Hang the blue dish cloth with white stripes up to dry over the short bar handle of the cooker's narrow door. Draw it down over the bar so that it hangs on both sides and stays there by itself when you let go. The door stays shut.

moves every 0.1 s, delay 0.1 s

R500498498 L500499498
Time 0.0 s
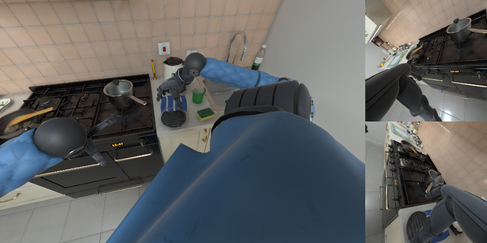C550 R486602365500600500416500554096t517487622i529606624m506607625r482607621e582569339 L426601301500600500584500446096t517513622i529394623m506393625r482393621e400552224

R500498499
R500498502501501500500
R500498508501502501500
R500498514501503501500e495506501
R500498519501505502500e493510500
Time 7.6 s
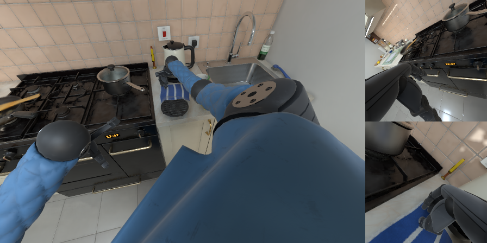C550 R470632440500600500451500587020t517530622i525565624m506568624r485569621e520579352 L429601299500600500584500446096t517513622i529394623m506393625r482393621e414582222

R501506497
R501506497t500496501
Rt500495501i500502501
Rt500494501m500502501
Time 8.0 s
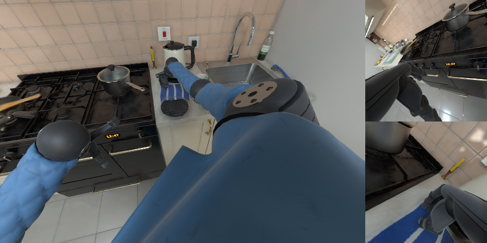C549 R470634441499600501451499587023t517528623i525568624m506568624r485569621e518578352 L429601299500600500584500446096t517513622i529394623m506393625r482393621e414583223

hold
Rt500494501
Rt500494501
Rt500499501i500498501m500498501r500497500
R502504496t500503500i500496500m500496500r500494500
R502503496i499495500m500495500
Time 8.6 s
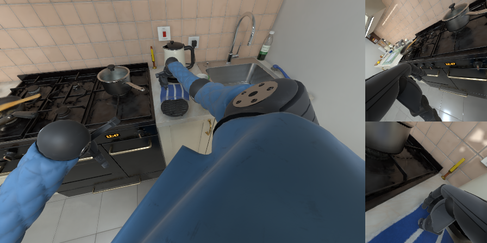C550 R470634442499600501451499587023t517527623i525567625m506567625r486568621e518578352 L429601300500600500584500446096t517513622i529394623m506393625r482393621e414582223

Rt500504500i499493500m500495500r501494500
Rt500504500m500495500r501494500
Ri499494500m500495500r501494500
Rt500504500i499493499m500495500r501494500
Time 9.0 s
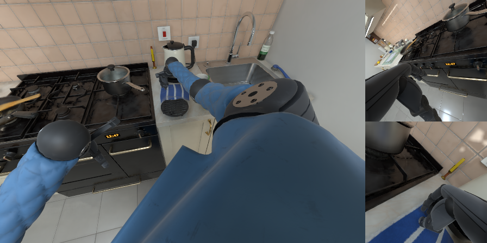C550 R470634441499600501451499587014t517530623i525560625m506561625r486561621e518578352 L429601299500600500584500446096t517513622i529394623m506393625r482393621e414582223

Rt500504500i499493499m500495500r501494500
Rt500504500i499494500m500495500r501494500
Rt500505500i500496500m500495500r501494499
R501503497t500505500i500495499m500495500r501494499
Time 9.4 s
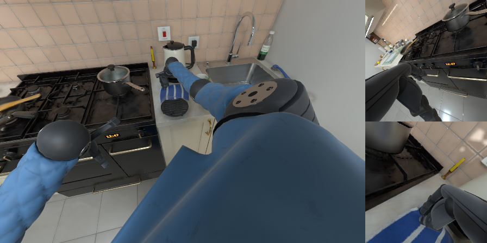C550 R470634441500600500451500587004t517534624i524553625m506555625r487554621e518578352 L429601299500600500584500446096t517513622i529394623m506393625r482393621e414582223

Rt500505500i500496499m500495500
Rt500501500m500495500 L499498498
Rt501513496i499492497m500496498 L493495493500502500500e489494492
R501502496t503526490i499484494m500493496 L485492486500505500500e477487483
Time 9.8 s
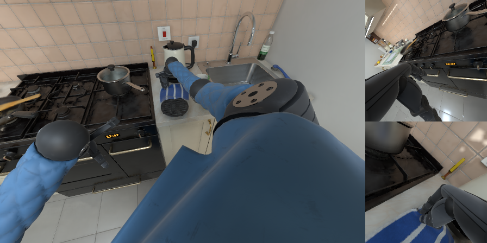C550 R470634441500600500451499587000t517535624i524551625m506550625r487548621e518578352 L428601299500600499584500446096t517513622i529394623m506393625r482393621e414582222

R501495496t505535483i498479490m500491494 L479490481501507500500e469481475
R502486497 L475488478501508500500e467476470
R502477496501498501500 L474487476500508500500e470476467
R503473493502496502500 L475488476500508500500e477484467
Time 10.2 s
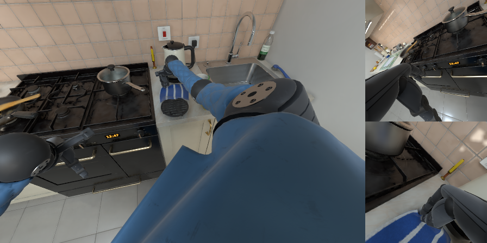C550 R470631440500600500450500587000t515538623i524549625m506551625r487548621e520579352 L418596291500600500578500437096t517513622i529394623m506393625r482393621e402575212

R505468488503492503500 L475488477500509500500
R506464484504488504500 L474488477500509500500
R507460482506486505500t506532485 L474487477500508500500
R508459481506486505500 L474488477500508500500
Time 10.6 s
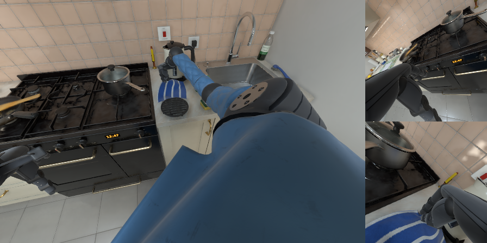C550 R472617436495600506439492579000t515539623i524549625m506551625r487548621e530582351 L406592281500600500569500427096t517513622i529394623m506393625r482393621e393570196

R509460479505485505500 L474488477500508500500
R509461476505485506500 L474488477500508500500
R510462473505485507500 L474488477500508500500
R512463471504484507500 L475488477500508500500
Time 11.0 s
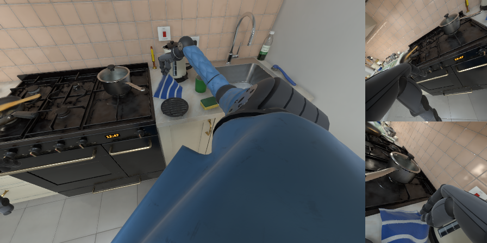C550 R475602428486598512425482564000t515539623i524549625m506551625r487548621e544583350 L396587273500600500560500420096t517513622i529394623m506393625r482393621e389566182

R513465469504484507500m500489494 L475488477500508500500
R512468470504486507500 L476489479500507500500
R510474475502488505500 L481491483500506500500
R507480482501491504500 L487493488500504500500
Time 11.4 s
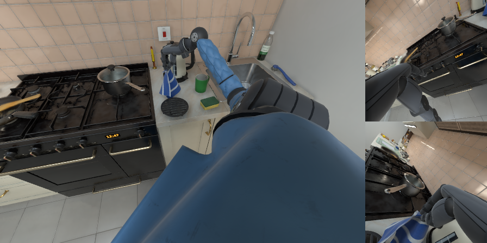C550 R480585414472595514415469542000t515539623i524549624m506551625r487548621e555584347 L384582263500600500549500413096t517513622i529394623m506393625r482393621e388563169

R504489491501495502500 L493496493500502500500
hold
hold
R500498498
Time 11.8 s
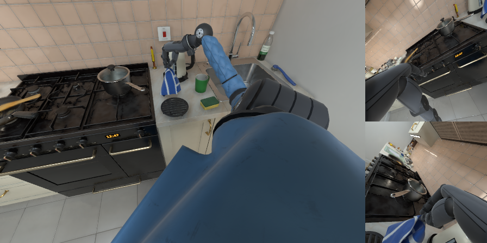C550 R481582411469594513413466536000t515539623i524549624m506551625r487548621e557584346 L381581260500600500546500411096t517513622i529394623m506393625r482393621e388562166

hold
hold
hold
hold
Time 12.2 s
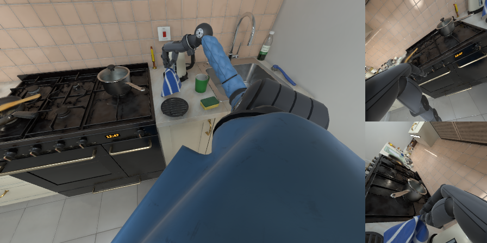C550 R481582411469594513413466536000t515539623i524549624m506551625r487548621e557584346 L381581260500600500546500411096t517513622i529394623m506393625r482393621e388562166

R500499500 L501498498
hold
hold
R501498498
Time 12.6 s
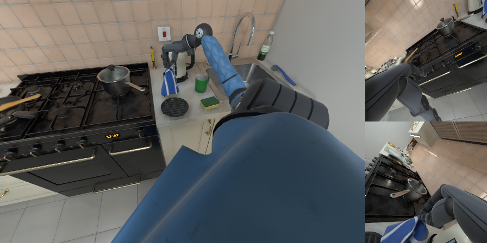C550 R481582411469594513413466536000t515539623i524549624m506551625r487548621e556584346 L381581260500600500546500411096t517513622i529394623m506393625r482393621e388562166

hold
hold
hold
hold
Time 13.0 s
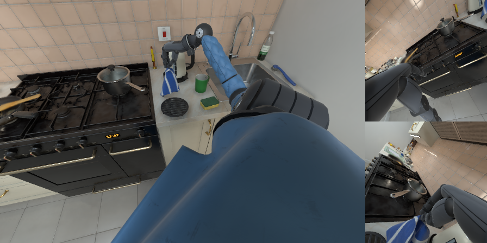C550 R481582411469594513413466536000t515539623i524549624m506551625r487548621e556584346 L381581260500600500546500411096t517513622i529394623m506393625r482393621e388562166

hold
hold
hold
hold
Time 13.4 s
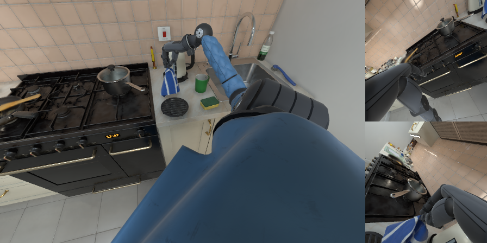C550 R481582411469594513413466536000t515539623i524549624m506551625r487548621e556584346 L381581260500600500546500411096t517513622i529394623m506393625r482393621e388562166

hold
hold
hold
hold
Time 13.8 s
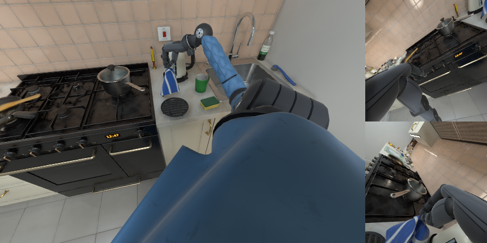C550 R481582411469594513413466536000t515539623i524549624m506551625r487548621e556584346 L381581260500600500546500411096t517513622i529394623m506393625r482393621e388562166

hold
hold
hold
hold
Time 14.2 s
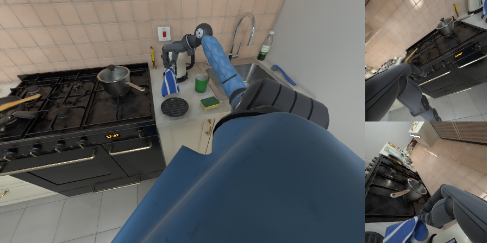C550 R481582411469594513413466536000t515539623i524549624m506551625r487548621e556584346 L381581260500600500546500411096t517513622i529394623m506393625r482393621e388562166

hold
hold
hold
hold
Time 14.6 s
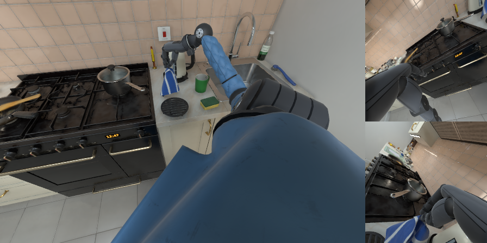C550 R481582411469594513413466536000t515539623i524549624m506551625r487548621e556584346 L381581260500600500546500411096t517513622i529394623m506393625r482393621e388562166

hold
hold
hold
hold
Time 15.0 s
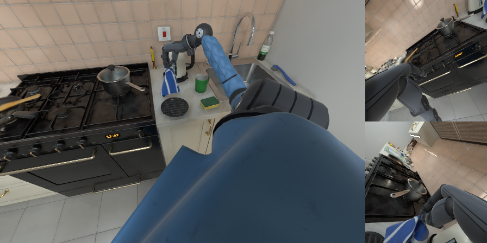C550 R481582411469594513413466536000t515539623i524549624m506551625r487548621e556584346 L381581260500600500546500411096t517513622i529394623m506393625r482393621e388562166

hold
hold
hold
hold
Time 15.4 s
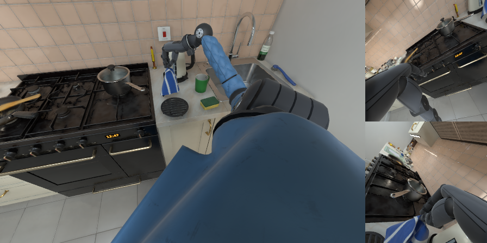C550 R481582411469594513413466536000t515539623i524549624m506551625r487548621e556584346 L381581260500600500546500411096t517513622i529394623m506393625r482393621e388562166

hold
hold
hold
hold
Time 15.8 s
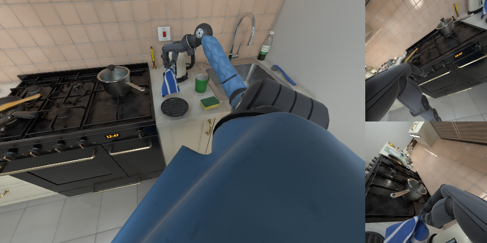C550 R481582411469594513413466536000t515539623i524549624m506551625r487548621e556584346 L381581260500600500546500411096t517513622i529394623m506393625r482393621e388562166

hold
hold
hold
hold
